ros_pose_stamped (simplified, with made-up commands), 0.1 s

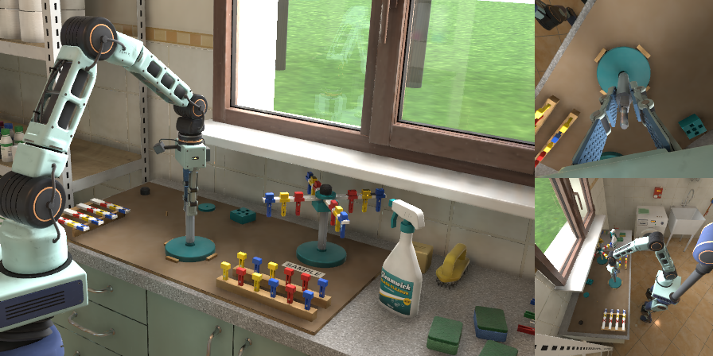R 491 127 1046, 0 1 -100, 27 96 1, 23. Base. Camera -347 -1251 1695, 59 74 -33, 79 -61 4
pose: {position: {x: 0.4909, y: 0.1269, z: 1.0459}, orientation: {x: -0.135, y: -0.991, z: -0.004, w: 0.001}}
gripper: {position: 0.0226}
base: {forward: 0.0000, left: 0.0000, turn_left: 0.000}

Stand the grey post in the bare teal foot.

pose: {position: {x: 0.4914, y: 0.1263, z: 1.0460}, orientation: {x: -0.383, y: -0.924, z: -0.002, w: 0.004}}
gripper: {position: 0.0000}
